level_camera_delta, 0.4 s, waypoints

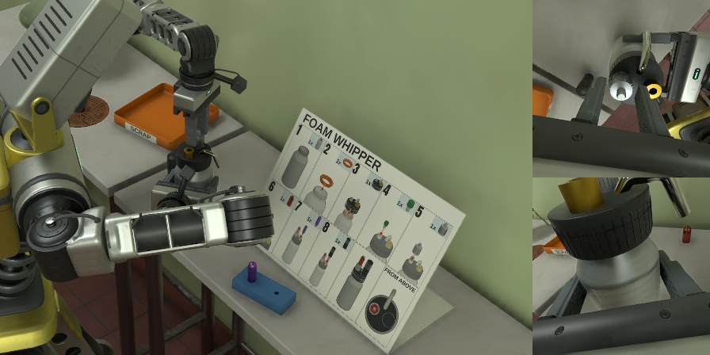R -92 1155 1450, 21 19 96, 98 0 -21, 78. L -87 1050 1465, 0 100 0, -42 0 -91, 36. Base. Camera 1262, 3 62 78, 100 -5 0

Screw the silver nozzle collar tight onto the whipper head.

R500500500500500500492 L500481500500500500500 B500500500
